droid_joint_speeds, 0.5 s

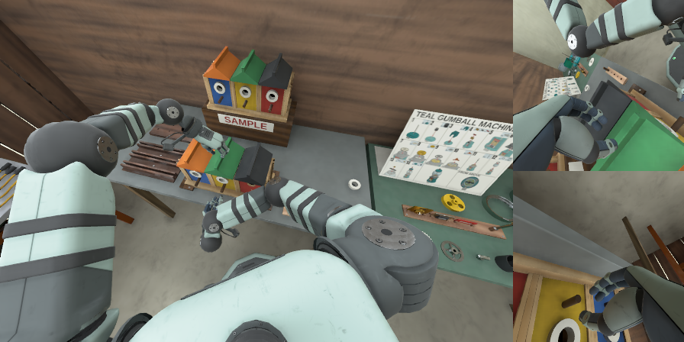R joints 52 -3 78 84 54 98 -153, 436 27 842, 84 -55 -4, 33 55 -77, 24, tips 13 21 104, 20 58 105, 5 58 105, -8 33 55. L joints 114 -9 4 57 -61 -46 -69, 523 -27 1027, 15 -10 -98, 58 82 0, 23, tips 13 -22 104, 20 -57 105, 5 -58 105, -8 -34 55. Torso joints 797. Base. Camera 116 -24 1517, 50 -19 -85, -35 -94 0

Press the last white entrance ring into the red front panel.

[0.00, 0.00, 0.00, 0.00, 0.00, 0.00, 0.00, 0.70, 0.000, 0.000, 0.000, 0.000, 0.000, 0.000, 0.000, 0.000, 0.000, 0.000, 0.000, 0.000, 0.03, 0.01, 0.02, 0.00, -0.01, -0.02, 0.03, 0.70, 0.000, 0.000, 0.000, 0.000, 0.000, 0.000, 0.000, 0.000, 0.000, 0.000, 0.000, 0.000, 0.000, 0.000, 0.000, 0.000]
